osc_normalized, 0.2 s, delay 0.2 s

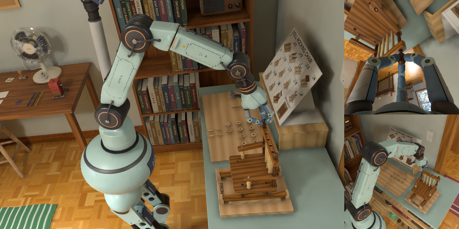R 575 -96 324, 34 -7 -94, 89 35 29, 12, tips 0 -13 145, 12 7 146, -13 7 145. Base. Camera 379 -1042 1165, -11 77 -63, 99 2 -15

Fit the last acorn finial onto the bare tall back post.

[0.005, 0.003, -0.035, 0.000, 0.000, 0.000, 1.00, 0.000, 0.000, 0.000, 0.000, 0.000, 0.000, 0.000, 0.000, 0.000, 0.000, 0.000, 0.000]
